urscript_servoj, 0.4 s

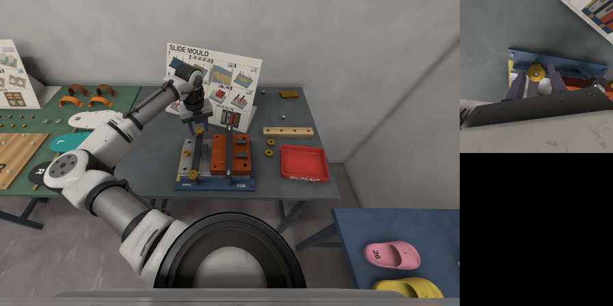R joints -64 84 85 102 -84 -96 121, 733 120 79, 0 0 -100, 38 -93 0, 45. Torso joints 647. Base. Head 0 54. Camera 243 0 608, 58 0 -81, 0 -100 0
servoj([-1.1251, 1.4587, 1.4917, 1.7852, -1.4715, -1.6706, 2.1051])
rq_move(151)
set_torso([0.647])
set_base([0.000, 0.000, 0.0000])
set_head([0.0009, 0.9487])

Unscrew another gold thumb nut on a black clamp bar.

servoj([-1.1237, 1.4606, 1.4920, 1.7857, -1.4700, -1.6725, 2.1077])
rq_move(244)
set_base([0.000, 0.000, 0.0002])
set_head([-0.0014, 0.9482])
